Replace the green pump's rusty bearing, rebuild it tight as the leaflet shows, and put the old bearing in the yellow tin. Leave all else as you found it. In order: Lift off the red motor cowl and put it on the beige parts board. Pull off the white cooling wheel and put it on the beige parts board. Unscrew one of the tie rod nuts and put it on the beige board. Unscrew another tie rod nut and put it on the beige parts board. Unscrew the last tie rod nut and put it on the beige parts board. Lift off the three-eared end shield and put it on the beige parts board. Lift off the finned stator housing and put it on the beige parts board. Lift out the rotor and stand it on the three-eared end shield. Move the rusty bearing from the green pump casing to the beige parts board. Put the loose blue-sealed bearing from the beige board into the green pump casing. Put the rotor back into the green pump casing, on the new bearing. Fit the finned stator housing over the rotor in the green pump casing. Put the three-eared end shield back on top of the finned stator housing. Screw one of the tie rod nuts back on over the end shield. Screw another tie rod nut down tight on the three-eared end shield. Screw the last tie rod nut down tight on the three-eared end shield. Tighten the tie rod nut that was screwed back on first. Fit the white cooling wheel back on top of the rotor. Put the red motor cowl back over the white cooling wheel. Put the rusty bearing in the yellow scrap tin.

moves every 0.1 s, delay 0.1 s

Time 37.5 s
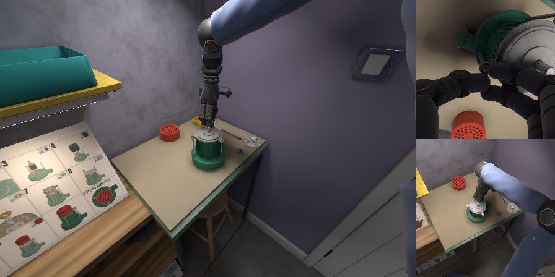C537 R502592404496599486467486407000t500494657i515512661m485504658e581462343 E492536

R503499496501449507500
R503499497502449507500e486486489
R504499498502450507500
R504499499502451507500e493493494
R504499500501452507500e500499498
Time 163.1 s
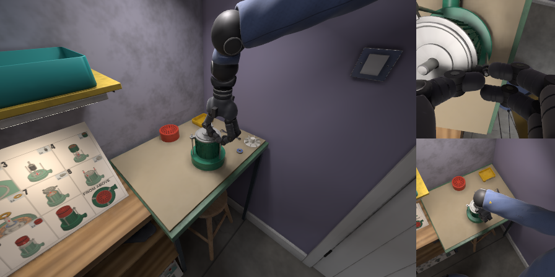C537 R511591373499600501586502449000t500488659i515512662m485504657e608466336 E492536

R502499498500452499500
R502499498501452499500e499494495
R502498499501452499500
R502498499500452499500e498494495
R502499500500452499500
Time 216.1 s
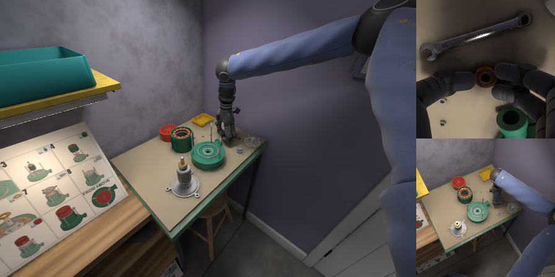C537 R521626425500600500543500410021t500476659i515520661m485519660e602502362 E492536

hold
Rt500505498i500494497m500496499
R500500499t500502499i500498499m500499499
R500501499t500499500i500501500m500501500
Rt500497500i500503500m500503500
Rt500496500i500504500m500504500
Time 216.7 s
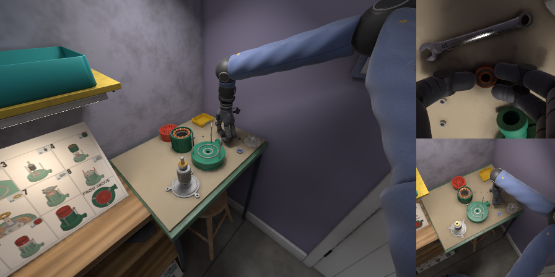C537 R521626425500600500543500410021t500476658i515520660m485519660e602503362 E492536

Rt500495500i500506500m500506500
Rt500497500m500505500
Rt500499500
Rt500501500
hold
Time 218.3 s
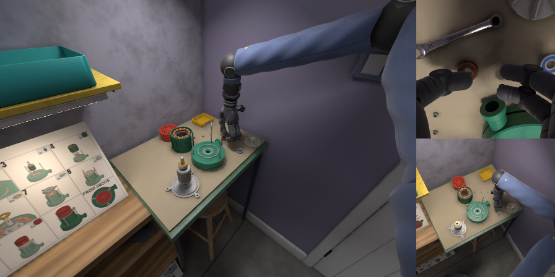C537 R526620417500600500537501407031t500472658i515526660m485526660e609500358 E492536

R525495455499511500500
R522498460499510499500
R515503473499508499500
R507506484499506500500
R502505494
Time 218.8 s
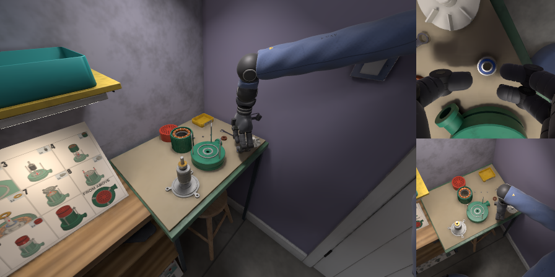C537 R537619398500600501520501402031t500472658i515526660m485526660e626500349 E492536

R500501498
hold
hold
R499501500
R500504501
R500506502
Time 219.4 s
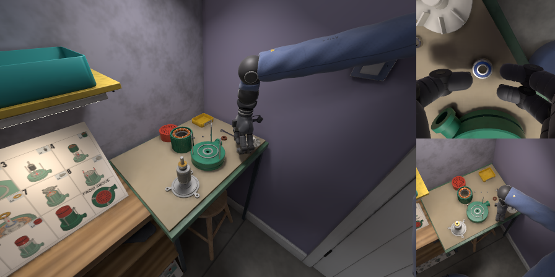C537 R538621398500600500518500402031t500472658i515526660m485526660e628501348 E492536

R500507503
R499508501
R499508499e498504503
R499506499
R499503499
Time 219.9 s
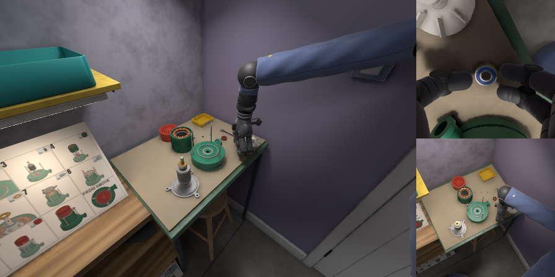C537 R538625399500600500518500402031t500472658i515526660m485526660e627503350 E492536

R500501499
hold
hold
hold
R499499499500499499500t500505500i500495500m500495500
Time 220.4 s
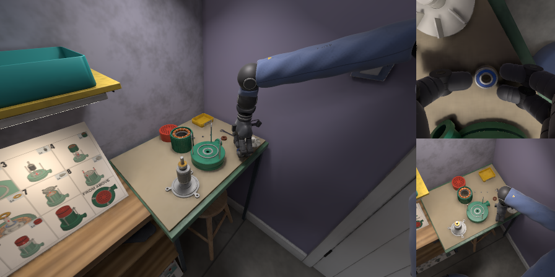C537 R538627399500600500518500402031t500472658i515526660m485526660e627504350 E492536

R499499499500498499500
R499498499500499500500
R500498499500501500500t500499500i500495500m500495500
R500499499500500500500t500497500i500496500m500495500
R499499499i500495500m500501500
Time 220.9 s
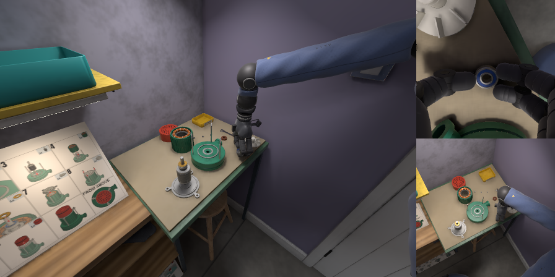C537 R538627399500600500519500402022t500476658i515521660m485520660e626503350 E492536

Rt500502500i500500499m500500499
R499498499500502500500t500505499i500499499m500498499
Rt500505498
R499497499t500504499i500497499
R499495499m500497499
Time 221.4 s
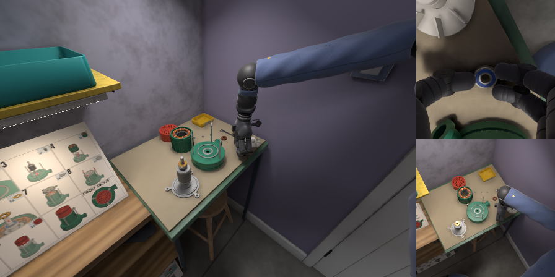C537 R538627399500600500518500402021t500476658i515520660m485519660e627504350 E492536

R499493499t500504499i500496499m500496499
R499490498t500505498m500495498
R499485498t500506497i500495498
R499473499m500495498
R498460500e500481490
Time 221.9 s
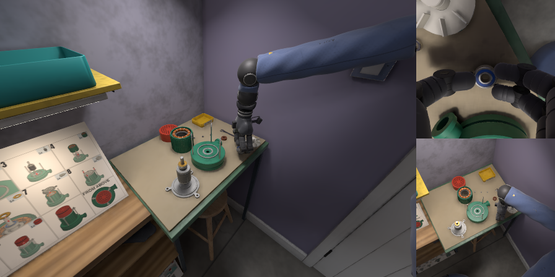C537 R538621399500600500518500402021t500476659i515519660m485519660e627502349 E492536

R492449498e495474489
R483445494t500507497m500494498e489472491
R467454489i500494498m500494497e478475499
R453466485t500508496i500494497m500493496e463467501
R445473483i500493497e456466503
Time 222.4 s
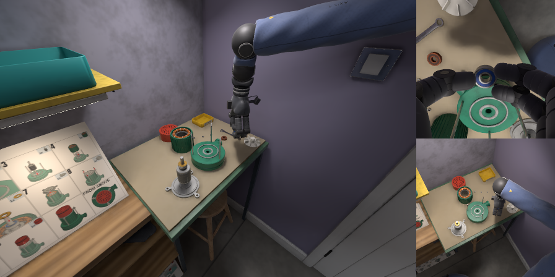C537 R528597396500600500518500402020t500476659i515519660m485519660e622488345 E492536

R444475482e458475505
R445484482m500493497e462488510
R451497484e465498514
R469523490e478513518
R487546495e492526521
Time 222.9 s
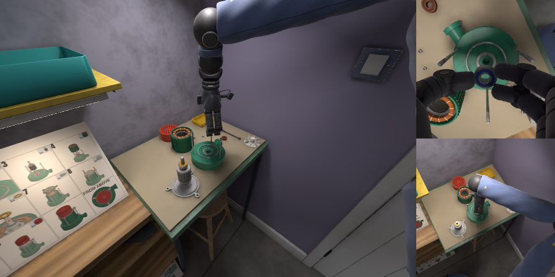C537 R501591388501600500518500402020t500476659i515519660m485519660e600476348 E492536

R499550498e500530520
R501538498e505531518
R500524497e506525513
R499512498i500495498m500494497
R499505499t500506497
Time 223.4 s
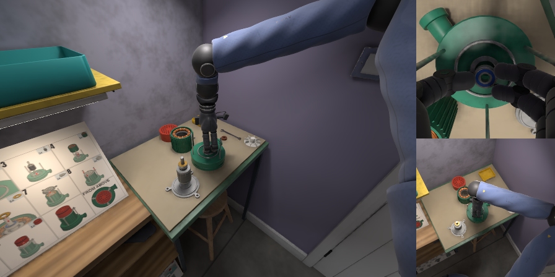C537 R500611387501600500518499402020t500476659i515519660m485519660e597489357 E492536

R499504499
hold
hold
hold
hold
R500499498
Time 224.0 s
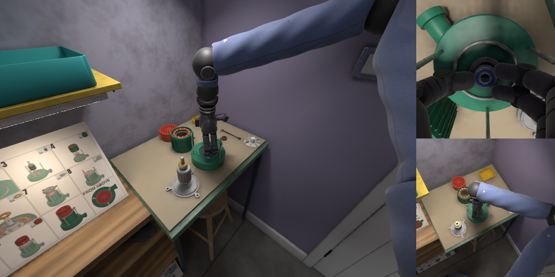C537 R500613387500600500518500402020t500476659i515519660m485519660e597491358 E492536

R500500498501500500500
hold
R499500499
R499501499
R500502499
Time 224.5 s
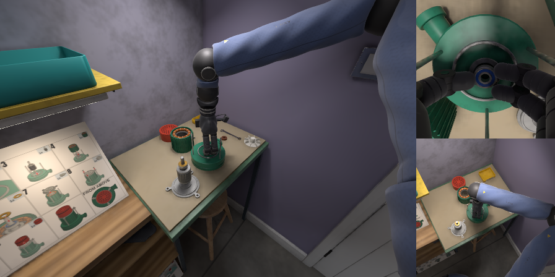C537 R500613387500600500518500402020t500476659i515519660m485519660e598491358 E492536

R500502498
R499502498
R499502499
R499502499
R499499499t500507497
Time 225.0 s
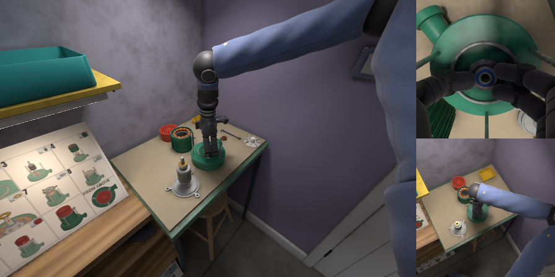C537 R500615387500600501518501402020t500476659i515519660m485519660e598492359 E492536

hold
hold
hold
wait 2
R500498499500498500500t500506497i500496498m500495497
Rt500502499i500498499m500498499
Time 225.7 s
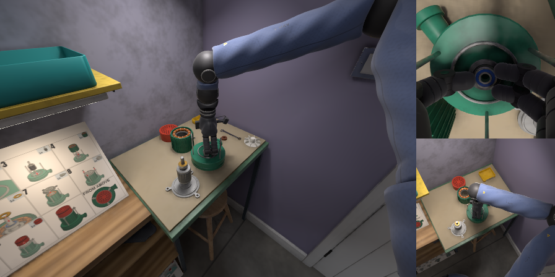C537 R500615387500600501519501402020t500476659i515519660m485519660e598492359 E492536

Rt500499500i500501500m500501500
R499499499500501500500t500498500i500502500m500502500
R499498499500502500500t500496500i500504500m500504500
R499496499t500492500i500509500m500509500
R499492499t500489500i500514500m500514500
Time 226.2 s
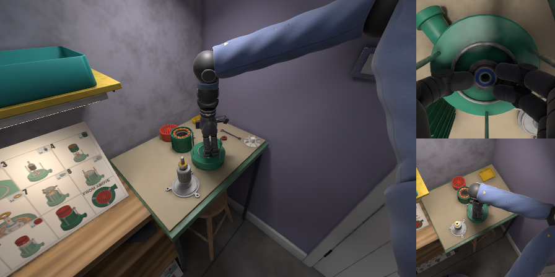C537 R500615387500600500518500402026t500473659i515522660m485521660e598492359 E492536

R499488499
R499484499t500496500
R499479499t500499500
R499468499
R498458497e502479486
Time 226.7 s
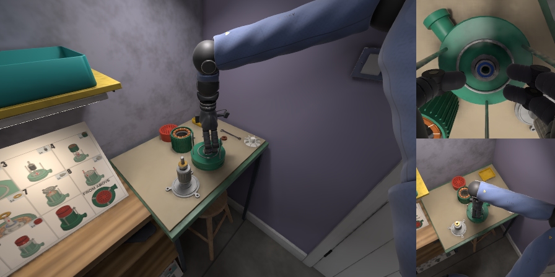C537 R500607387500600500518500402048t500464659i515535660m485534660e599489357 E492536

R493454489e499475485
R486457478e495477487
R479468466e490482492
R473481456e483478490
R471490452e478474488
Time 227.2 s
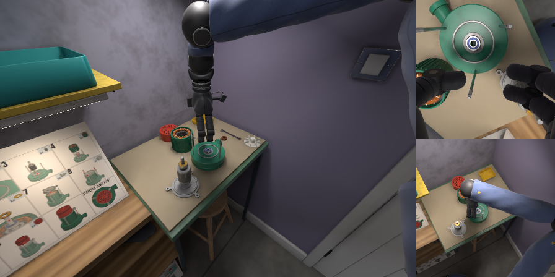C537 R494587376500600501518501402048t500464659i515535660m485535660e597477350 E492536

R471494451e478481492
R472497453e481491499
R476500458e482497502
R482504470e487501505
R489507482e493505506
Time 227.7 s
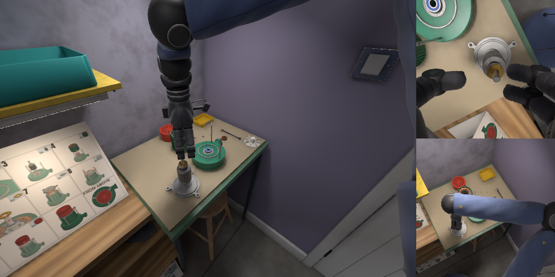C537 R480585353501600502518501402048t500464659i515535660m485535660e585467346 E492536

R495505492e499505505
Re503504503
R499499499
R499499499499500500500
R499499499
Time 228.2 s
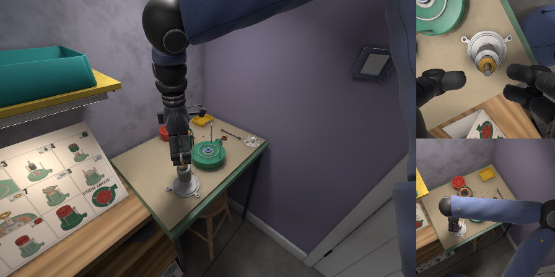C537 R478587350500600501518500402048t500464659i515535660m485535660e582468347 E492536

hold
R500501498
R499505498
R499512499
R499519499
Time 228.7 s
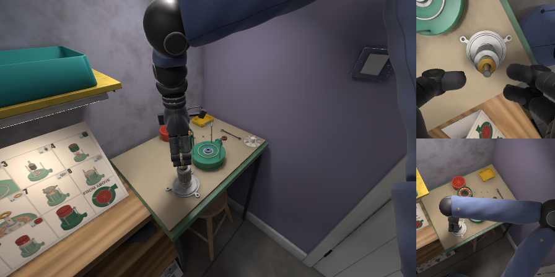C537 R478588350500600500518500402048t500464659i515535660m485535660e582468348 E492536

R499524499e497513511
R499526498e496513511
R499526498e496515512
R500524498e497516512
R500522498e497515511
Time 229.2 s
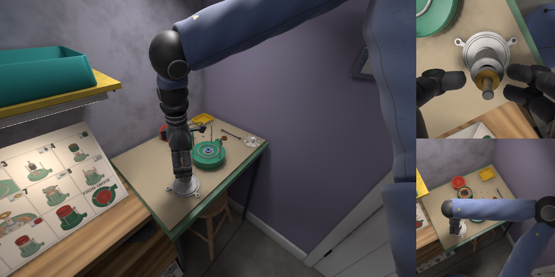C537 R478602350500600500518500402048t500464659i515535660m485535660e579475353 E492536

R499517498e498511509
R499510499
R499504499
hold
hold
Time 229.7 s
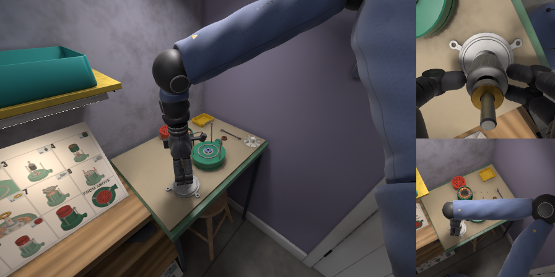C537 R478609349500600500518500402048t500464659i515535660m485535660e577480357 E492536

R499499499500498500500t500504500i500496500m500496500
R499499499t500510500i500495500m500495500
Rm500495500
R499499499500501500500t500501499i500499499m500500499
Rt500507496i500491497m500492497
R500499499500499500500t500516492i500484494m500485494
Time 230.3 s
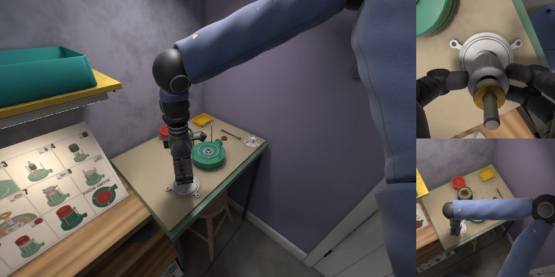C537 R478609350500600500519500402042t500468660i515533661m485533661e577480357 E492536

R500498499501499500500t500523488i500480491m500481492
R499498499501501500500t500522489
R499498499500501500500t500522489i500481492
R499498499500499500500m500481492
R499497499
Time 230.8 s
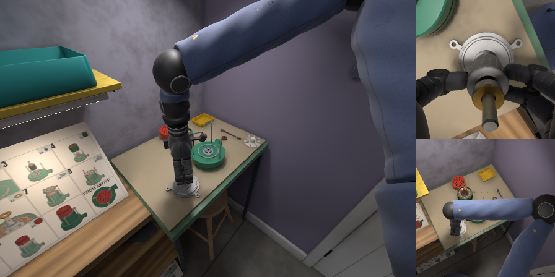C537 R479609350500600500519500402039t500469659i515531660m485531660e578480357 E492536

R499495499500501500500
R499492499500502500500
R499489499
R499486499
R499484499
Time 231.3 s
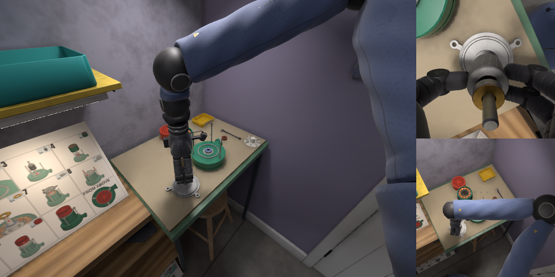C537 R479608349500600500518500402039t500469659i515531660m485531660e578479356 E492536

R499477499
R499473499e504487489
R499470499e505485488
R500469501e507486488
R506469511e514488487
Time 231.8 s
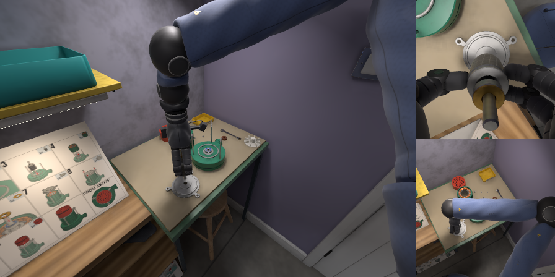C537 R478597349500600500519500402039t500469659i515531660m485531660e581473352 E492536

R512472522e518492488
R517478530e520497492
R519485534e518500495
R520490535e516502496
R520491535e514503497
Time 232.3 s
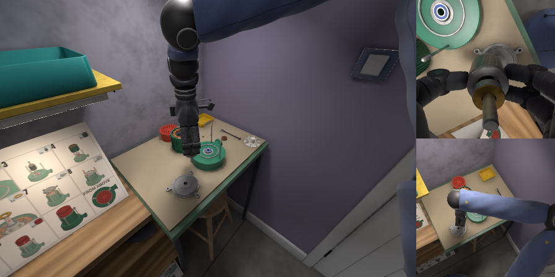C537 R486586362500600499519499402039t500469659i515531660m485531660e590470347 E492536

R520492535e513504498
R520494535e511503498
R520497535e509505500
R518501533e507507502
R511509521e503509506
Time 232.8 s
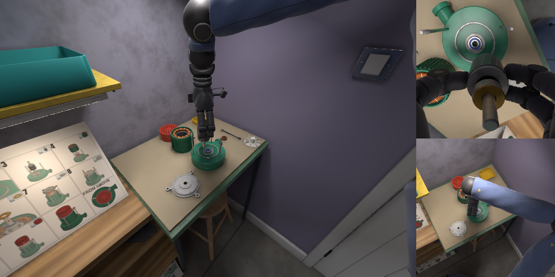C537 R497585381500600499519499402039t500469659i515531660m485531660e597472346 E492536

R504515507e500510508
R500512500502500499500e499508507
R499507498e499506505
R499502498e500504503
R499501498e500504502
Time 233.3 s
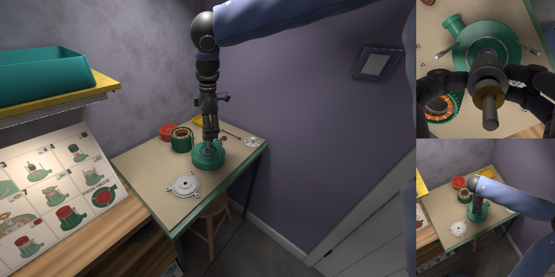C537 R500592387500600500518500402039t500469659i515531660m485531660e597476348 E492536

R499499499e500503501
Re500501501
hold
hold
hold
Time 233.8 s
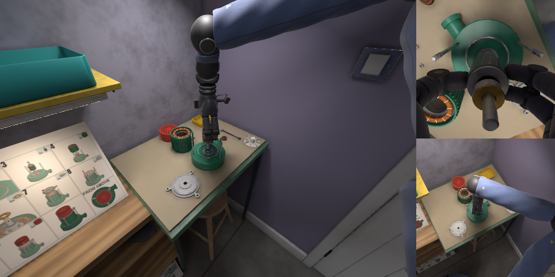C537 R500594387500600500518500402039t500469659i515531660m485531660e597476349 E492536

R500496498499500501500
R500497498498500502500
hold
R499498499
R499499499
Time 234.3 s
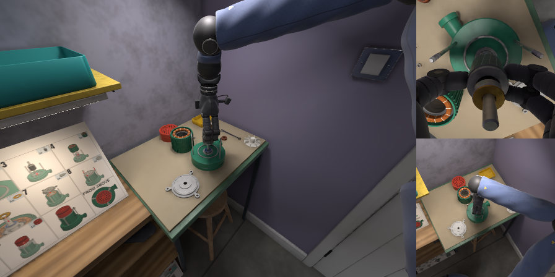C537 R500594387498600498519499402039t500469659i515531660m485531660e599478349 E492536

R499501499
R499501499
R499501498
R500501498
R500501499
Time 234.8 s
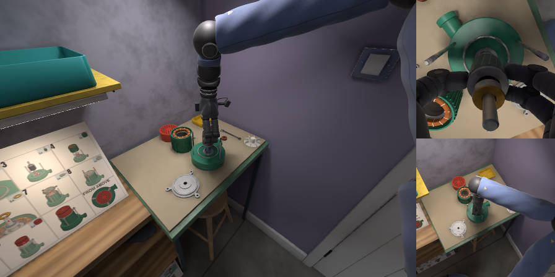C537 R500597387498600498519499402039t500469659i515531660m485531660e599479350 E492536

R499501499
R499501499e498502502
R499501499e498502502
R499501498e499503502
R499501498e500504502
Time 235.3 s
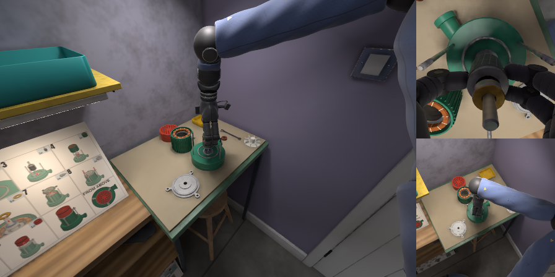C537 R500600387499600498519499402039t500469659i515531660m485531660e598480351 E492536

R499501499e501504502
R499501499e500504503
R499501499e499504503
R499501499e499504502
R500500499e500504502
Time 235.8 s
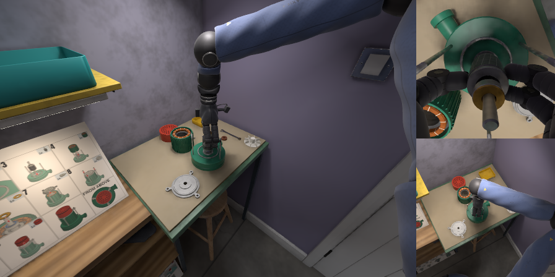C537 R500603387498600498519499402039t500469659i515531660m485531660e598482352 E492536

R500499499e500503502
Re500503502
hold
R499496499
hold
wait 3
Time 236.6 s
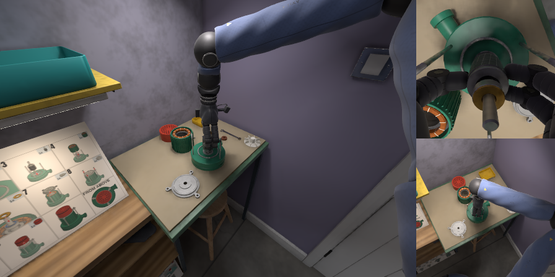C537 R500603387498600498519499402039t500469659i515531660m485531660e598482353 E492536

hold
R500499499500499500500t500512495i500490496m500490496
R500499498500498500500t500500499i500499500m500499500
Rt500498500i500501500m500501500
R499499499500501500500t500497500i500503500m500503500
R499498499500502500500t500498500i500503500m500504500
R499496499
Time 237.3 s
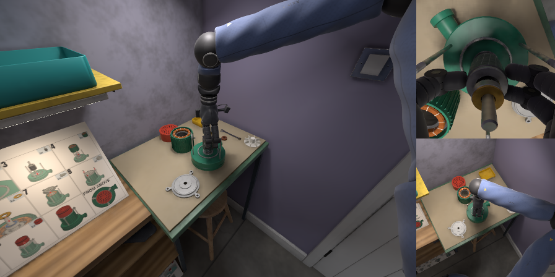C537 R500603387498600498519499402044t500466659i515533661m485532660e598483353 E492536

R500491499m500501500
R499486499t500499500
R499479499
R499474499
R499481499
